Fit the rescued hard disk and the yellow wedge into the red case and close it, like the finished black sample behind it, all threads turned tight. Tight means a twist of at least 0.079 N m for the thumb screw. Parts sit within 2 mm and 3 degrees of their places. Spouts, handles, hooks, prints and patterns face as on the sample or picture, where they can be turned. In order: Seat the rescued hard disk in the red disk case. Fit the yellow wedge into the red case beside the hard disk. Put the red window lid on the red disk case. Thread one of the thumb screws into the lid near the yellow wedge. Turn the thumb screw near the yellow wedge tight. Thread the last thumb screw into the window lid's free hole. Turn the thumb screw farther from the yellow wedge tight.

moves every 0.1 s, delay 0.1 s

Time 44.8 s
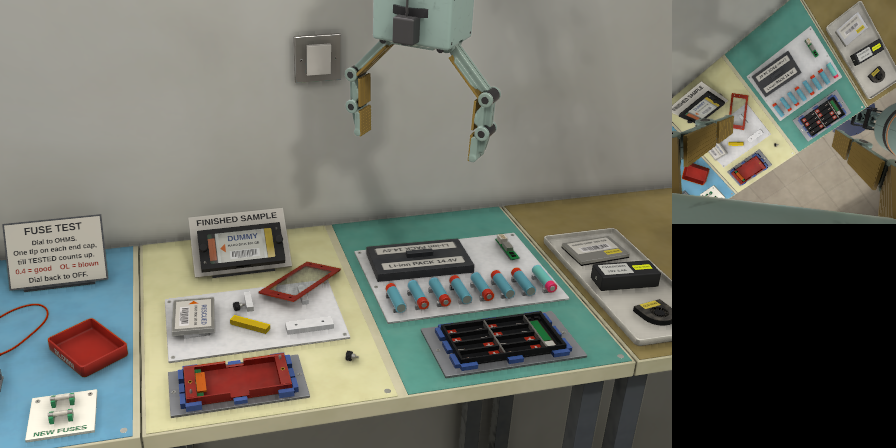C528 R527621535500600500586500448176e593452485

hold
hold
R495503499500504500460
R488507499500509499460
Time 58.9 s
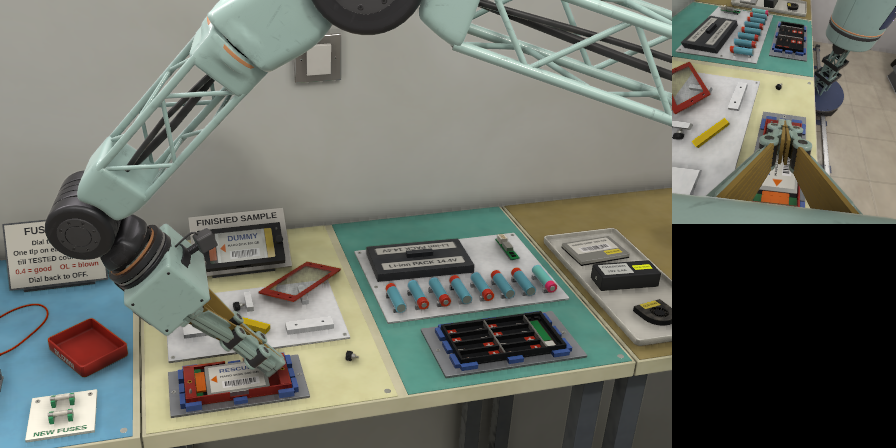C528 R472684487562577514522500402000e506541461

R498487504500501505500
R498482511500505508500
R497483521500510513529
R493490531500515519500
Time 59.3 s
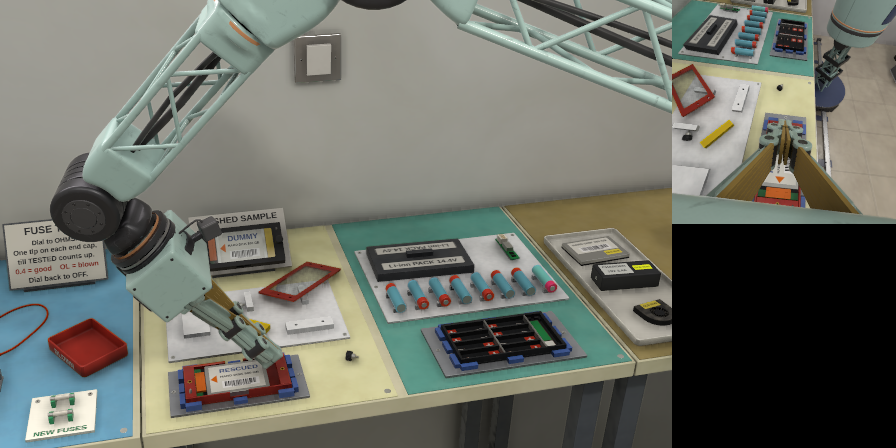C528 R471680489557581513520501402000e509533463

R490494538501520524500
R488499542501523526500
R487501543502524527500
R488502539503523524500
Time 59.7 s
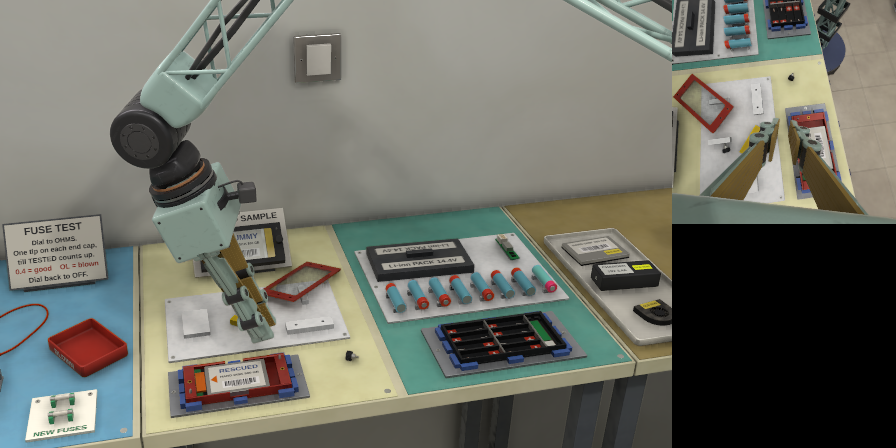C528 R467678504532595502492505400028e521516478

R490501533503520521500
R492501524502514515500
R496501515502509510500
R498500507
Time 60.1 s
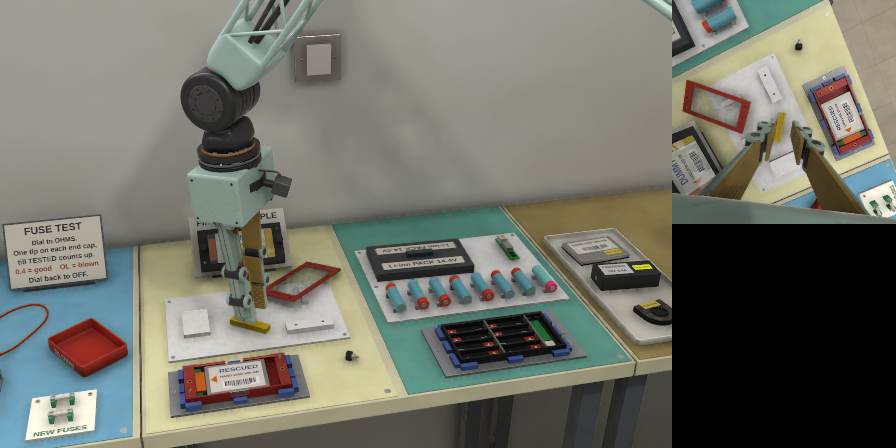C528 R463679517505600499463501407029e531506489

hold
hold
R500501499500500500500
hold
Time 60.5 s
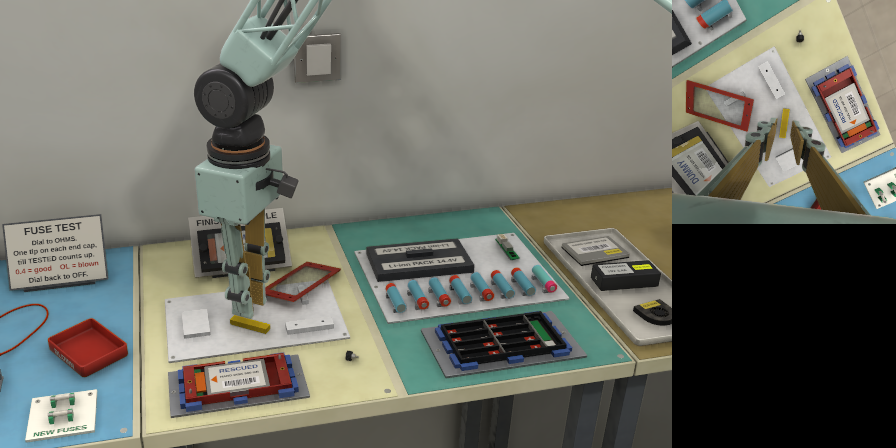C528 R462679519500600500460500408029e533504490

hold
hold
R500503500
R500507500
R499511500
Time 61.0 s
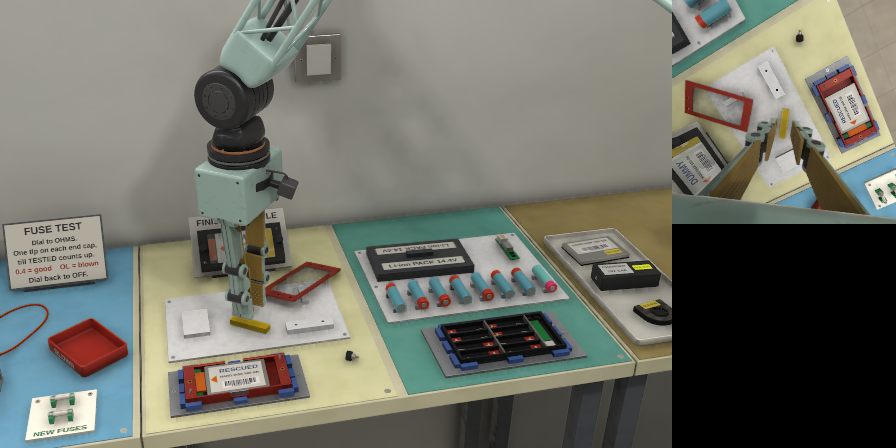C528 R462680519500600500460500408029e532505490

R499513500
R500513500
R500511500
R500507500
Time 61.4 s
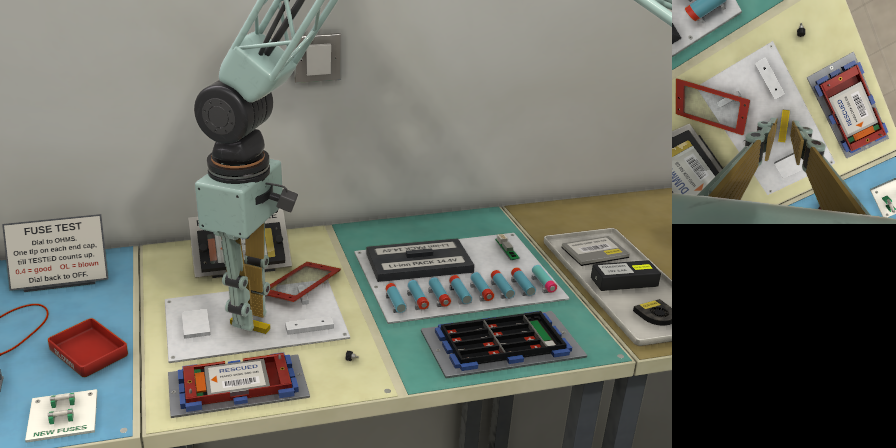C528 R462685519500600500460500408029e530508491

R500504500
hold
R500500500500500500481
hold
hold
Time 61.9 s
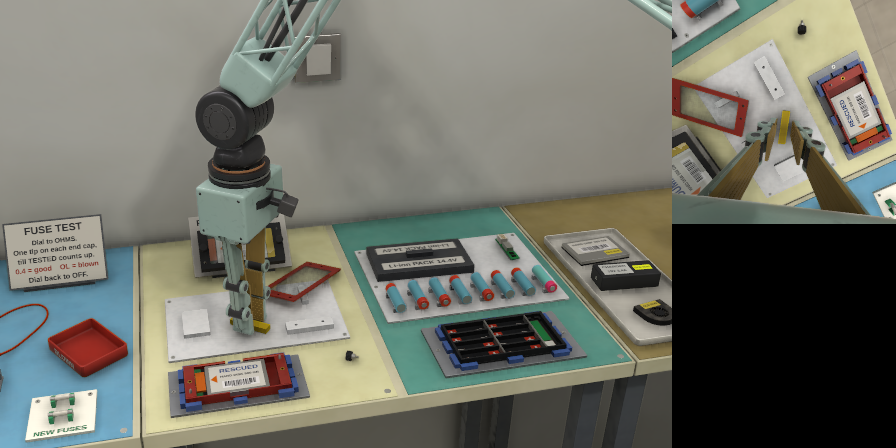C528 R462686519500600500460500408029e530510491

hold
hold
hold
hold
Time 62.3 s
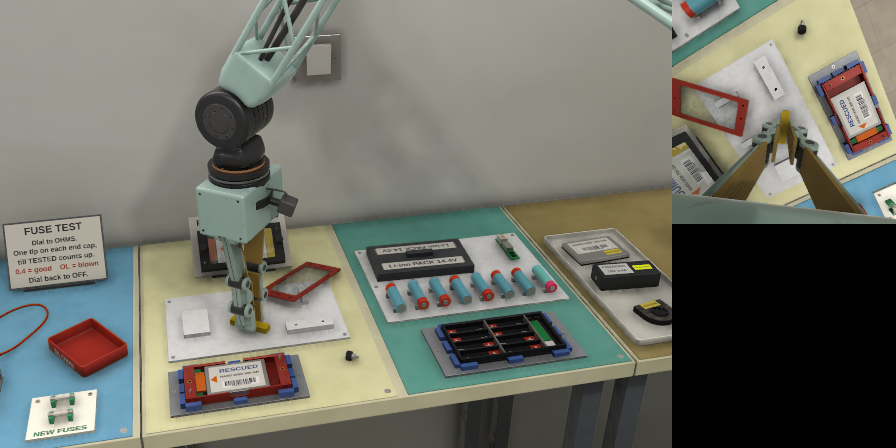C528 R462686519500600500460500408013e530510491

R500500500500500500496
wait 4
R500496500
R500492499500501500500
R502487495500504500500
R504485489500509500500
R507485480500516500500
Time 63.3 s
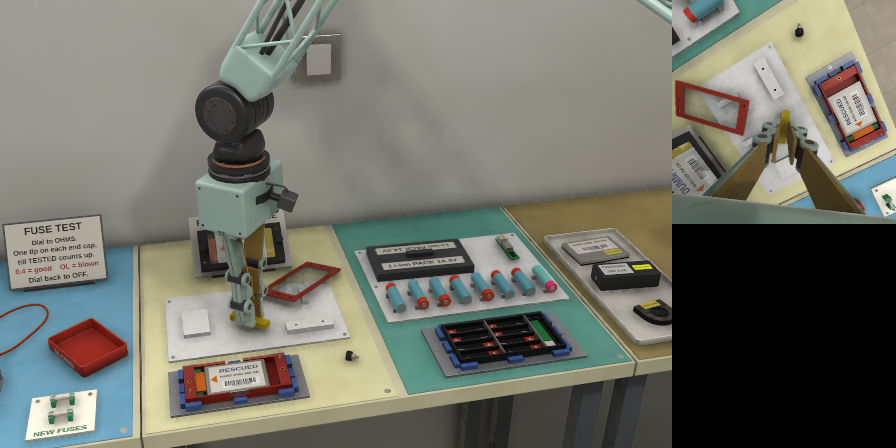C528 R462683518500600500458500409014e531507490

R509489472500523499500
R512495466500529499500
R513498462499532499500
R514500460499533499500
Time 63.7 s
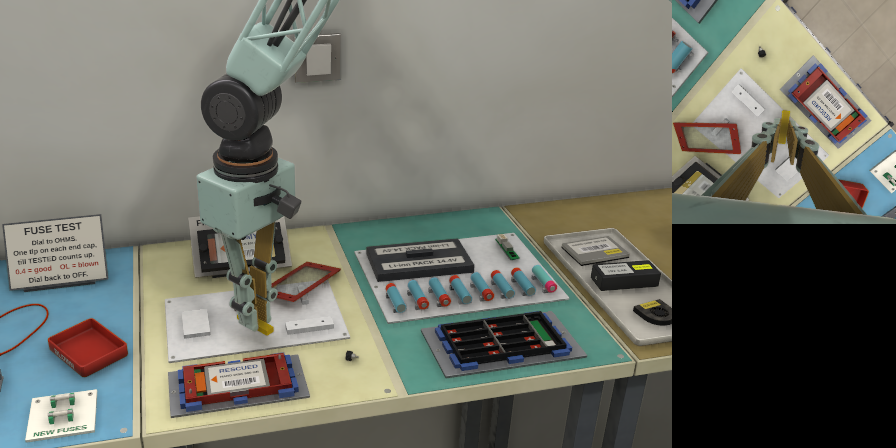C528 R466679508500600501431500427014e533500483

R513501462499532499500
R511502468499527499500
R509504475499520499500
R506505484498513499500
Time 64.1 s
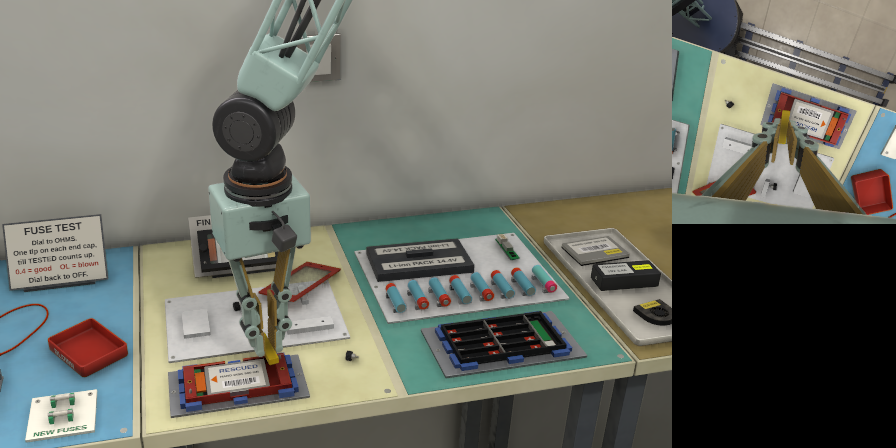C528 R472679492500600501406500465013e533495473

R503503492498507500500
R501502498499503500500
hold
hold
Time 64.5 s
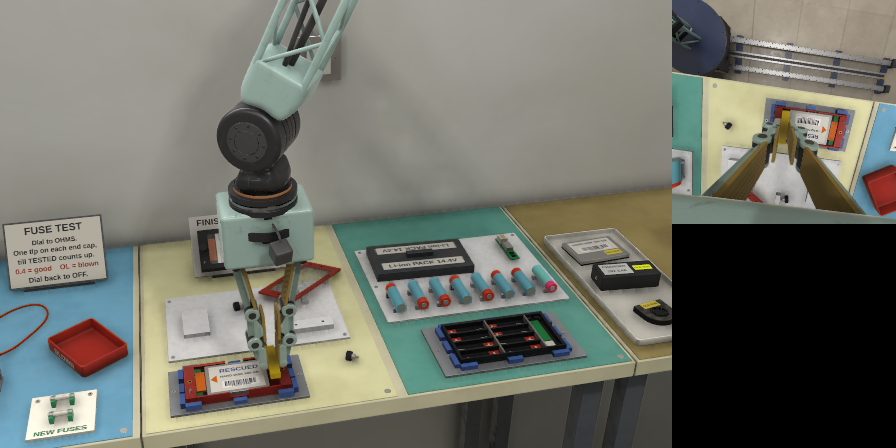C528 R473680488500600500403500478013e533495471

hold
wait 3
R500501499
R500503499
R499505500499500500500
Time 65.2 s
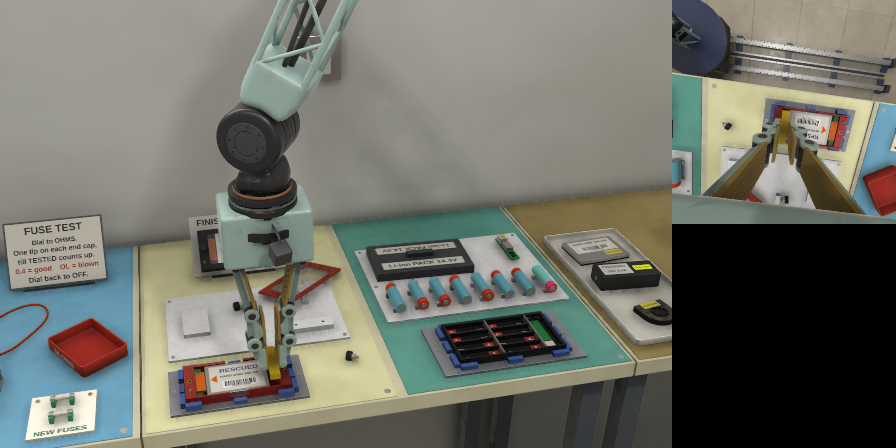C528 R473681487500600500403500478013e533496471

R499506500
R500506500
R500505500
R500504501
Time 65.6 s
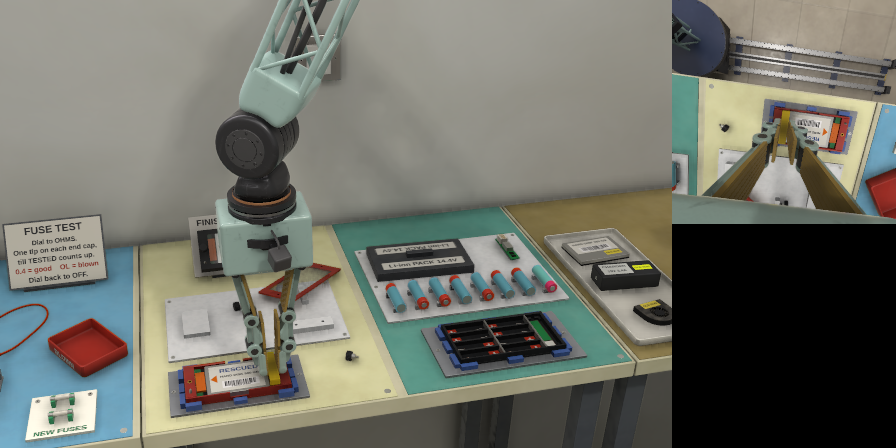C528 R473683487501600499403500478013e532497472

R500503500500500500510
R500502500500500500507
hold
hold
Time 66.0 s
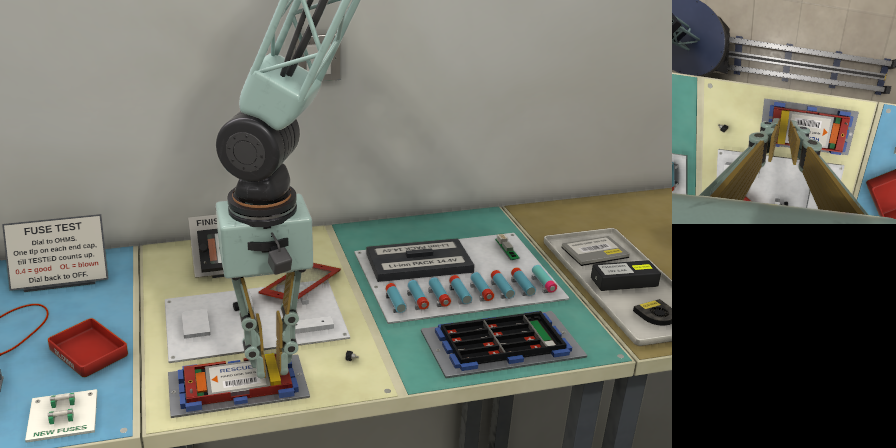C528 R473684487500600499403500478020e531498472

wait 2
R500500500
R500498500
R499495500
R497493499501500501500
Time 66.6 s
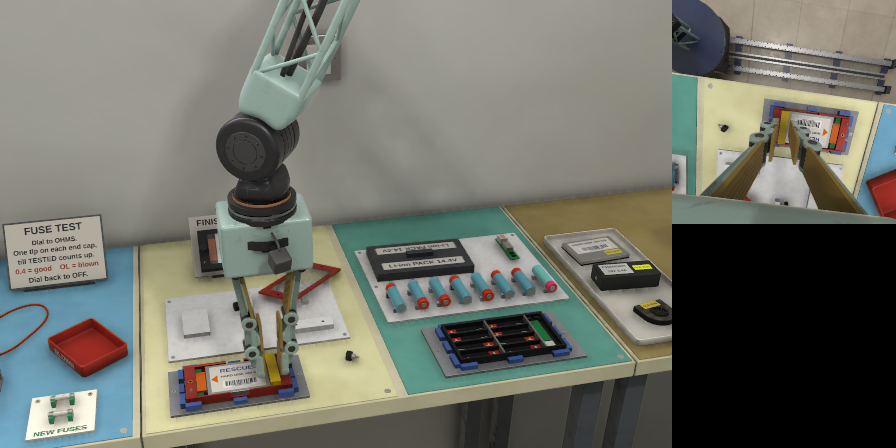C528 R473684487501600499403500478020e531498472

R494495498
R492499498
R491503499
R493505499
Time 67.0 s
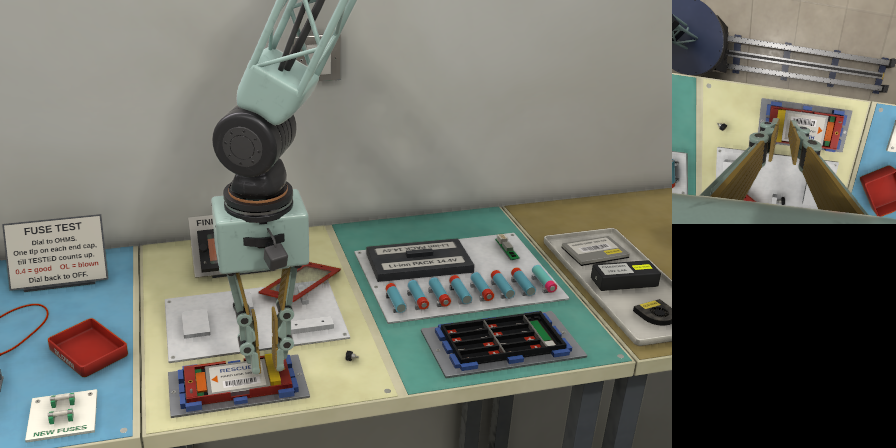C528 R471682487500600500403500478020e531498471

R496508499
R499510500
R500510500
R500508500
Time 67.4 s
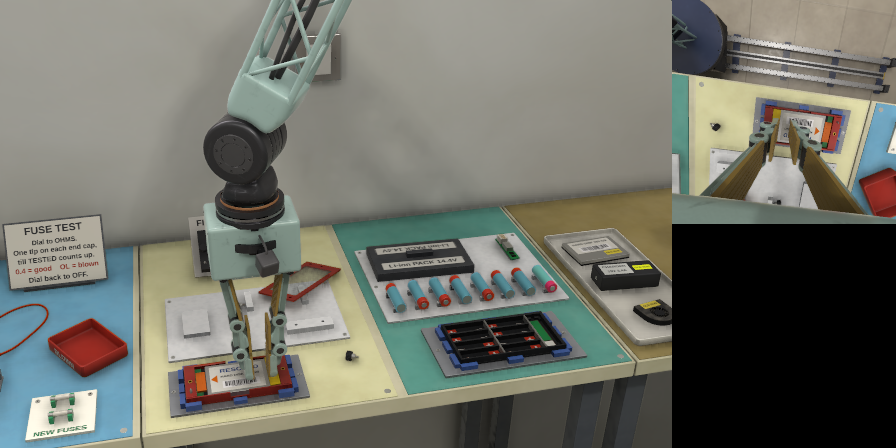C528 R469684486500600500403500478020e530500471

R500509500
hold
hold
R499504500
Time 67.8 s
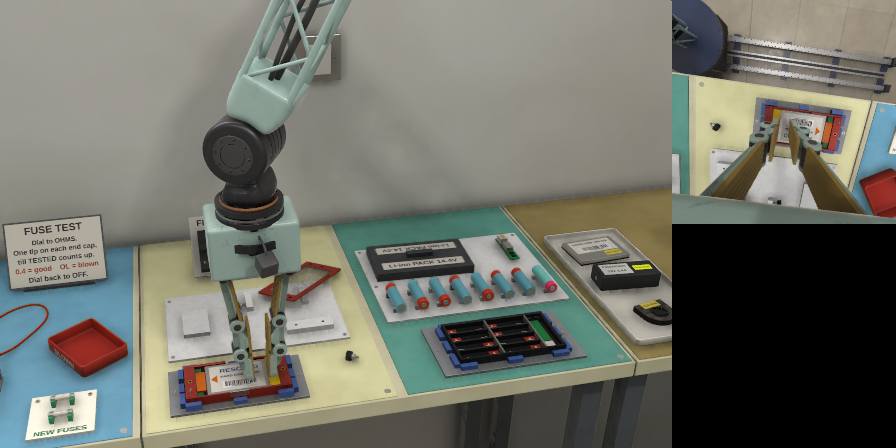C528 R469684486501600500403501478020e529500471

R500499501
R501492506499502501500
R503485514499505500540
R504483527498510499540
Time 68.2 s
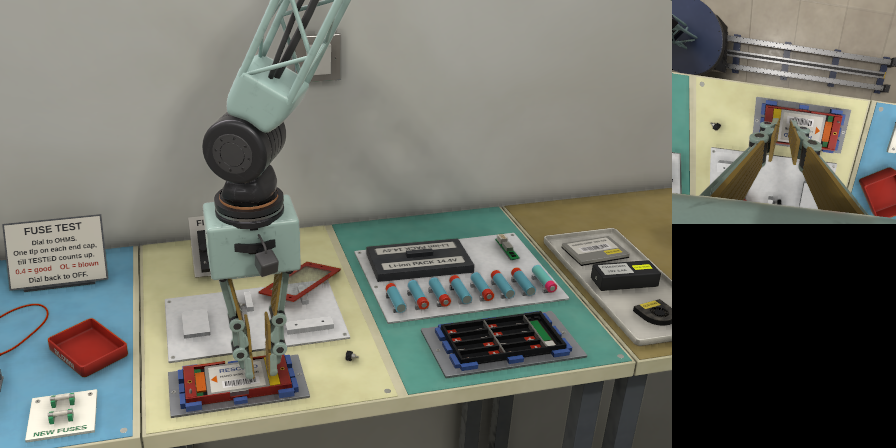C528 R469682488500600500402500480020e531498472

R506488538498514498540
R508494550497517497540
R510499555497520497540
R510501559497521497540
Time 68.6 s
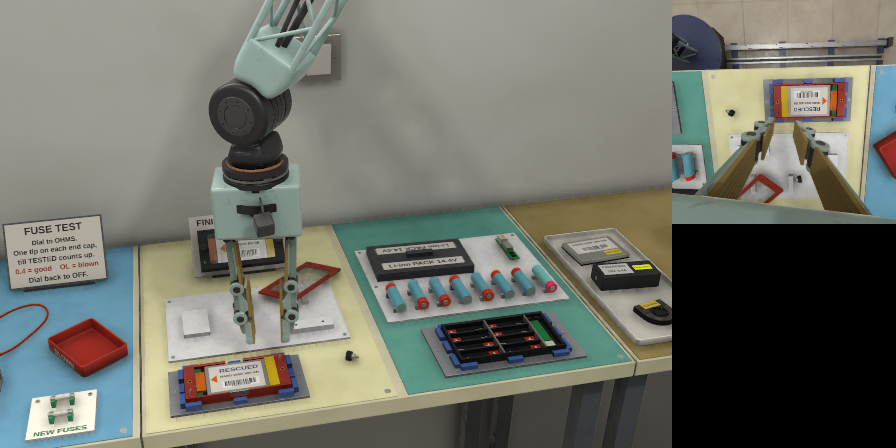C528 R471678502502600497400502497046e534498482

R510501559497521498532
R510501559497520498500
R510501558497520498500
R509501552498518498500
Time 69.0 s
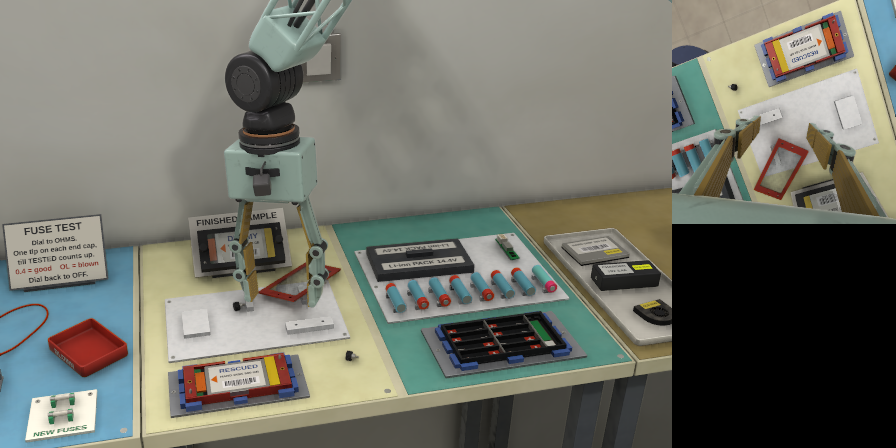C528 R475678527504599490404507528093e538503501

R508501544499515499500
R506501532500511500500
R504501520500507500500
R501501508
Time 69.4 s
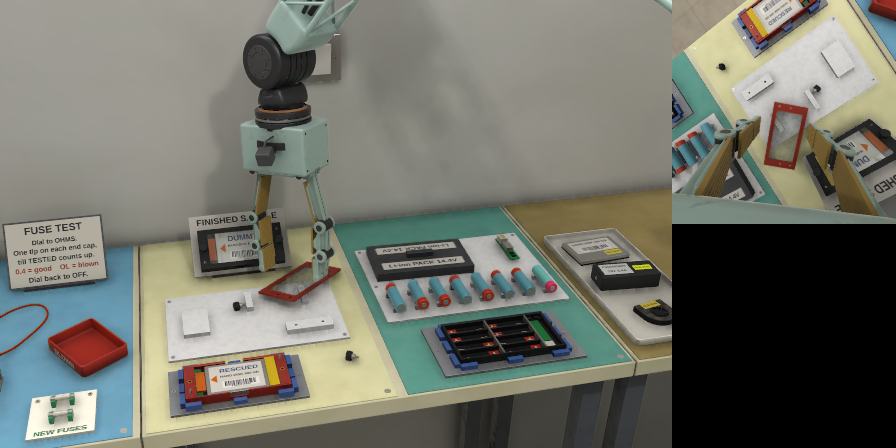C528 R478678546504599485413511548092e543509514

hold
R500500500
hold
hold
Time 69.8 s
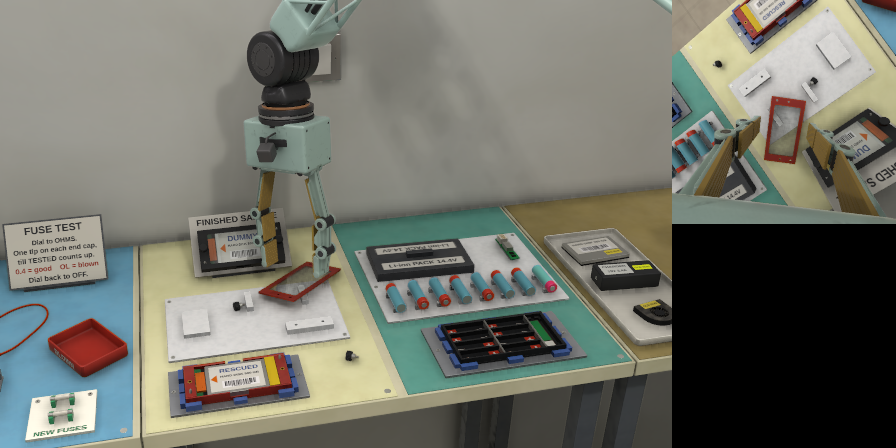C528 R478678549503599485414511550092e543509516

hold
hold
R500503500
R500506500
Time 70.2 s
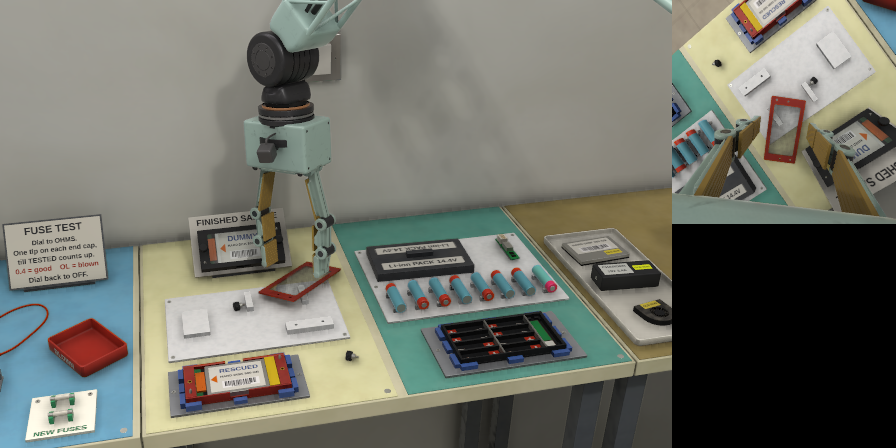C528 R478678549503599485414511550092e543509516

R500511500
R501513499
R500513499501500500500
R500510500
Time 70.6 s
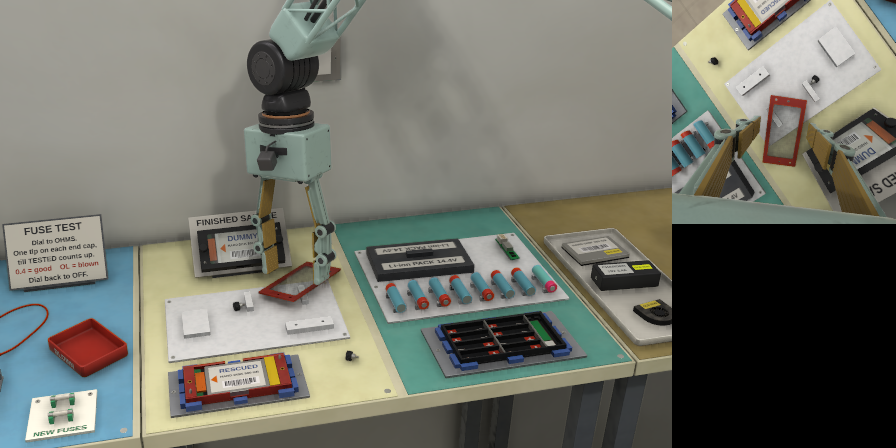C528 R479682548504599485414511550092e542512516

R500507500
hold
R500501500
R500500500500500500479
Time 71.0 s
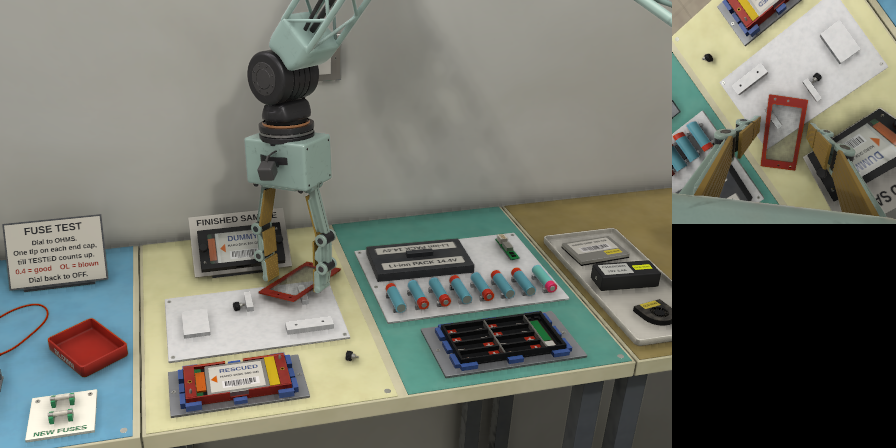C528 R479685548504599486414510550092e541514517

hold
hold
hold
hold
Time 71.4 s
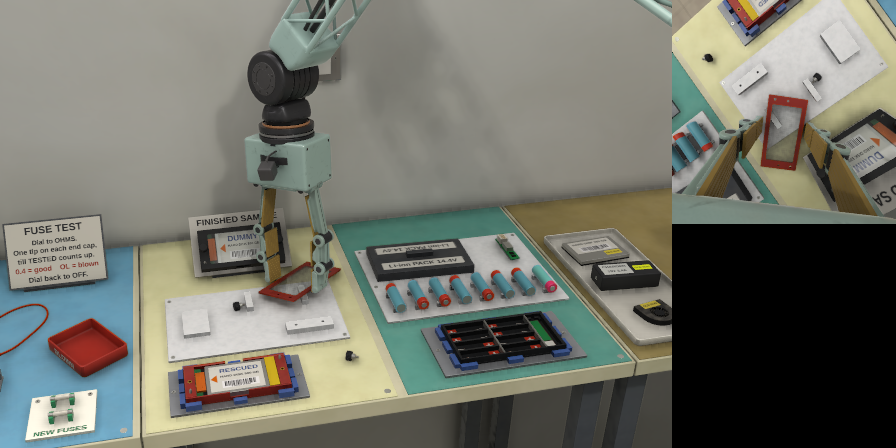C528 R479685548504599486414510550076e541514517

hold
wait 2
R500496500
R500492499500501500500
R497487493501503499500
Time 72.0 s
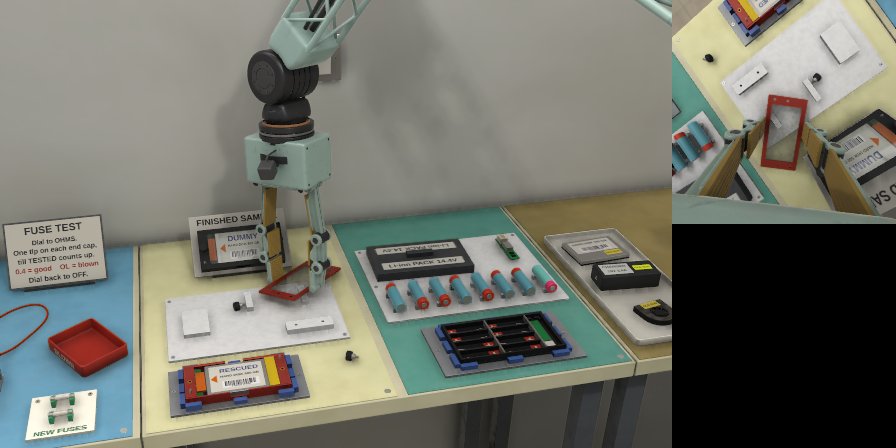C528 R478685548503599486414510551073e541513517

R494486484501506498500
R489487472502509498500
R486491463503513497500
R484496454504516497500
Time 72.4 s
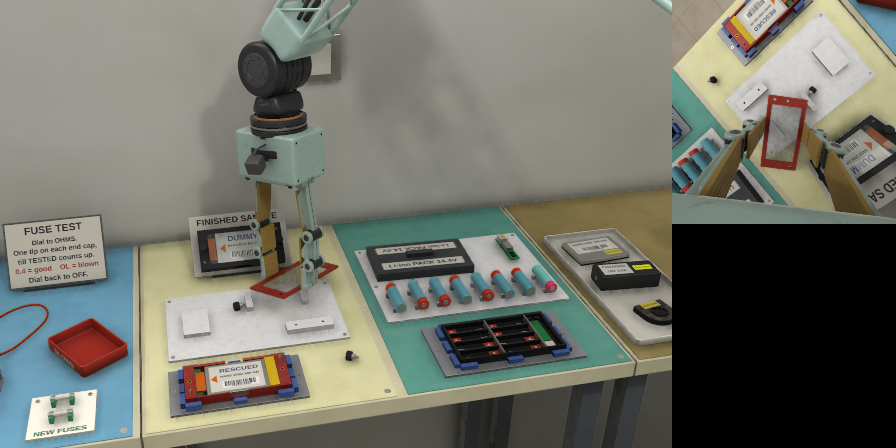C528 R475679538504599488422511562073e539508508

R482500449504517497500
R481500448504517498500
R481500448504518499500
R482500448504518500500
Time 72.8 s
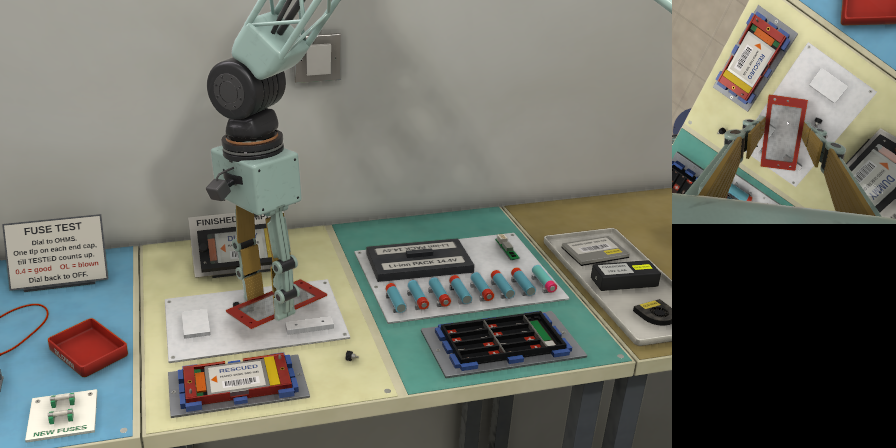C528 R468679519505600493439508579073e535505495

R482500447504518500500
R482501448503518501500
R483501450502517502500
R486502459502515502500
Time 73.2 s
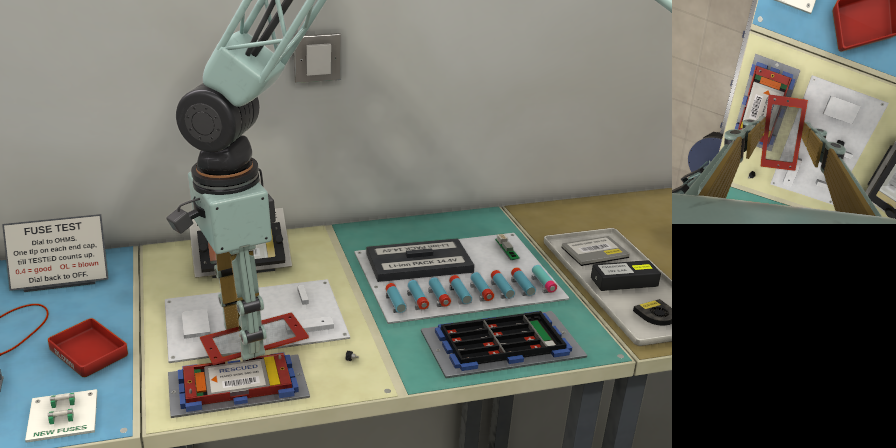C528 R461679496503600499462503592073e529503478

R488503467501512502500
R492504478500507502500
R496503489499503502500
R499501496499501501500
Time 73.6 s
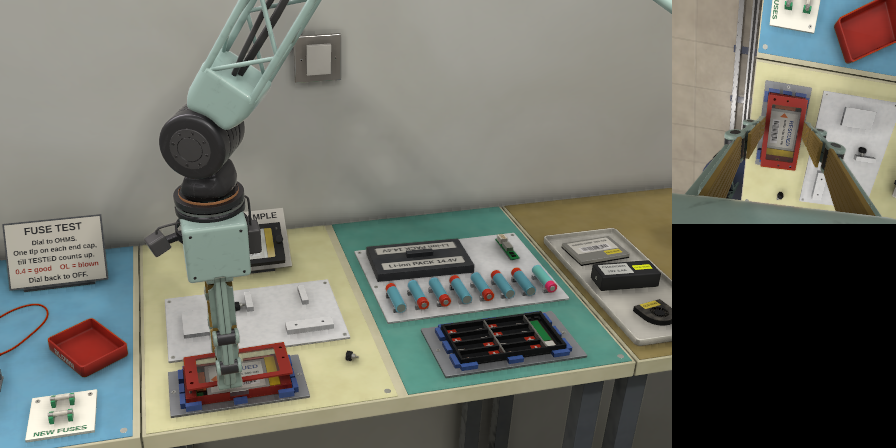C528 R457681484501600501476499597073e527503467

hold
hold
R500500501
hold
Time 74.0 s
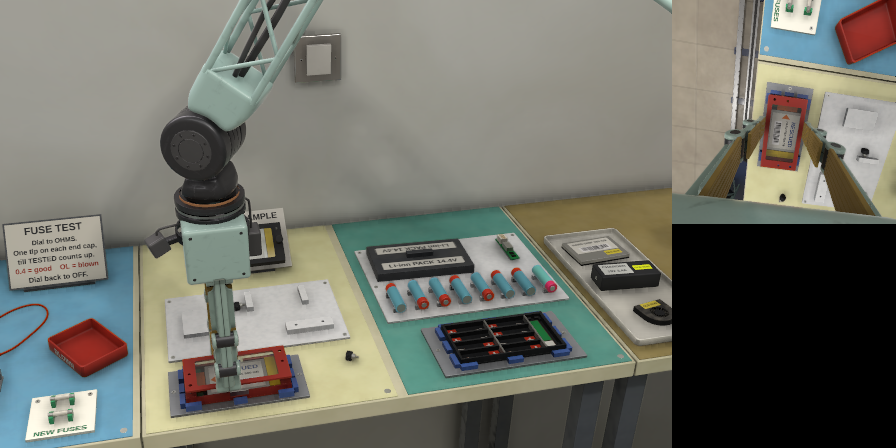C528 R457681483500600500477500597073e527502467

R500500500500501500500
hold
hold
R500501500
R500502501
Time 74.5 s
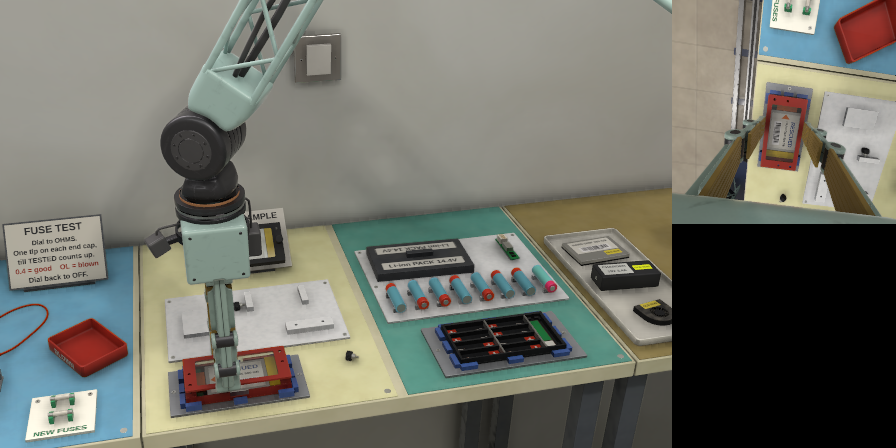C528 R457681483500600500477500597073e527503467

R500504501
R500505501
R500505500
R500505500
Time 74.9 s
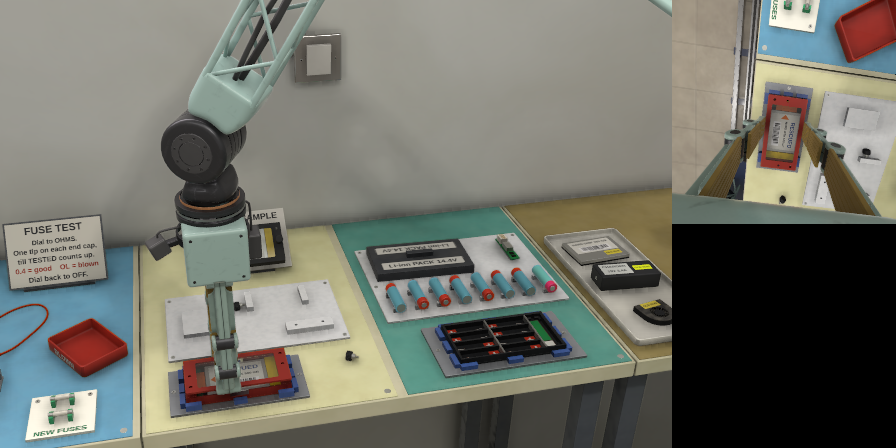C528 R457682484500600500477500597073e526504468

R500504500
R500503500
hold
hold
hold
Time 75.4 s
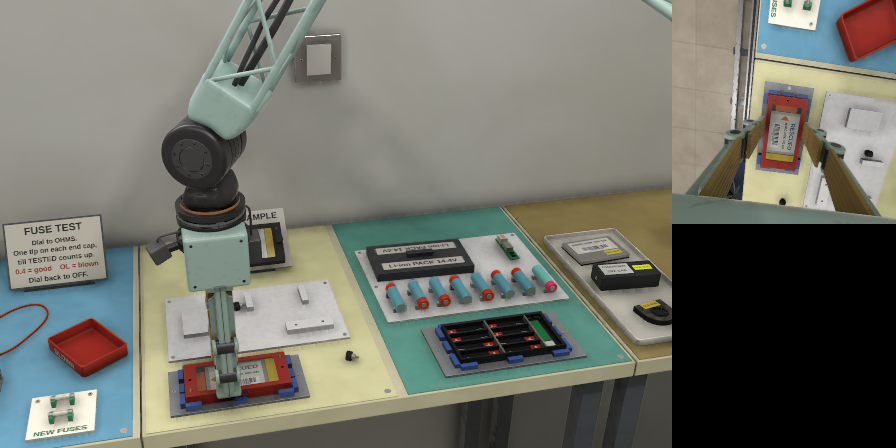C528 R457684484500600500477500597073e525505468

R500501500500500500510
hold
hold
R500501500
hold
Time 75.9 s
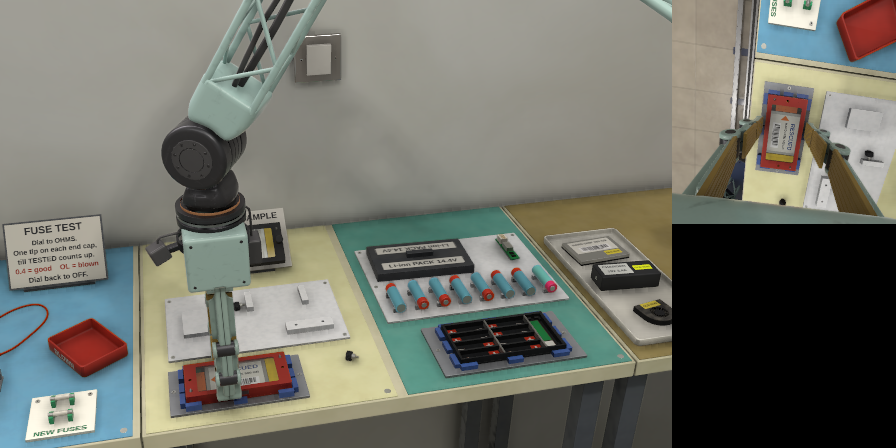C528 R457684484500600500477500597083e525505468

hold
R500498500
R500494500
R503489501500501500500
R508486503500502500500
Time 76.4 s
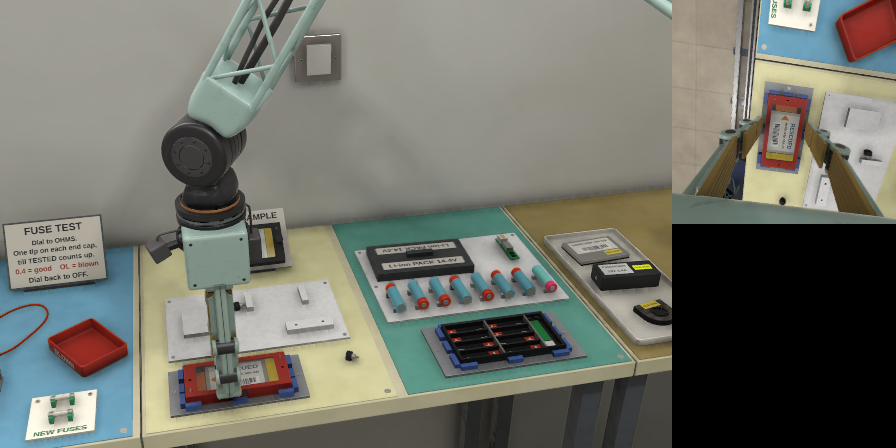C528 R457683484500600500478500597083e526504468

R517486507499505500460
R527489512498508500460
R538496515497512500460
R545501518496514499460
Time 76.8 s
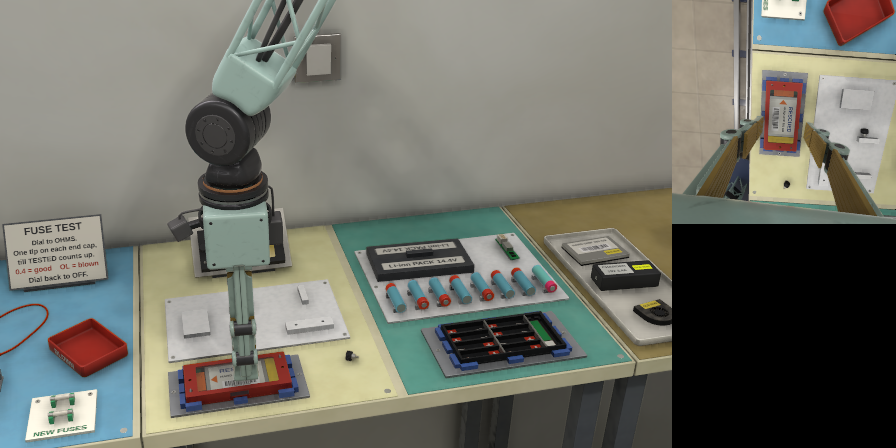C528 R466678487499600499486501599076e531498470

R549504519496515499460
R549505520497516499471
R547504519498515499500
R541504517499513498500
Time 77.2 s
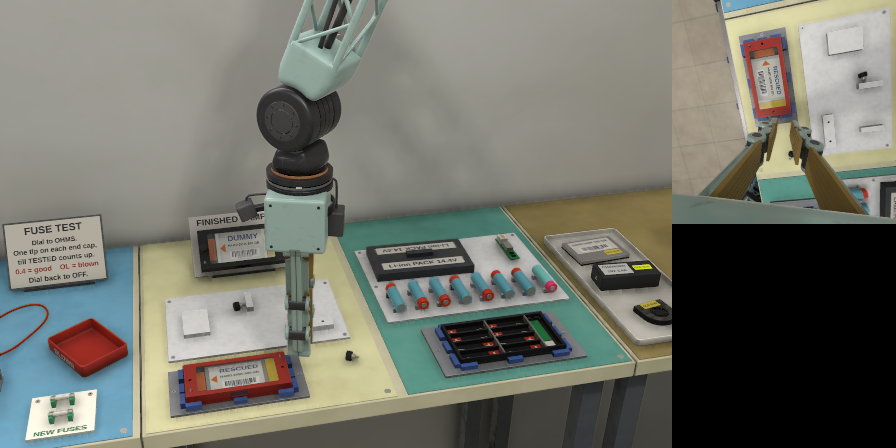C528 R486679496498600494509506599026e539491480

R532504513499511498500
R522503508499508498500
R512502504500504498500
hold
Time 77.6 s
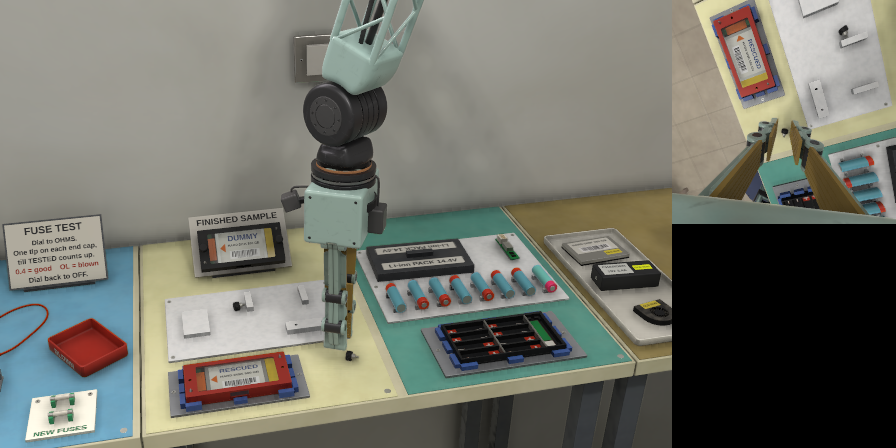C528 R498681501497600493524508597026e544489487

hold
R500500500
hold
R500500500
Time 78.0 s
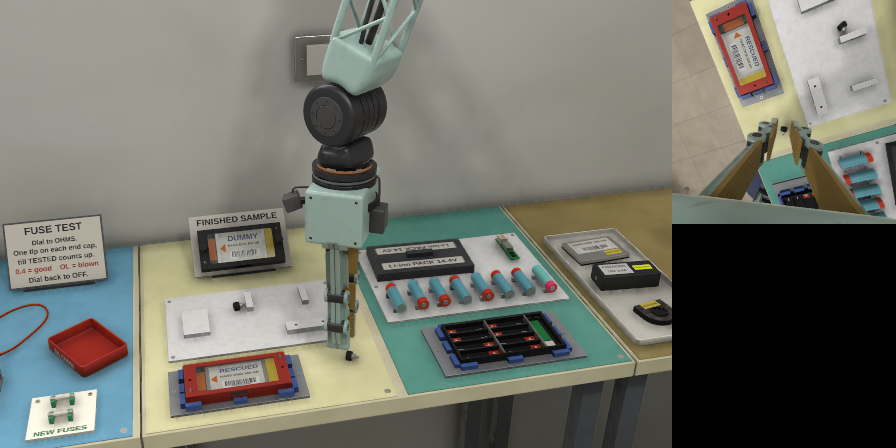C528 R499681501498600493524507597026e544489487

hold
hold
hold
R500503500
R500506500
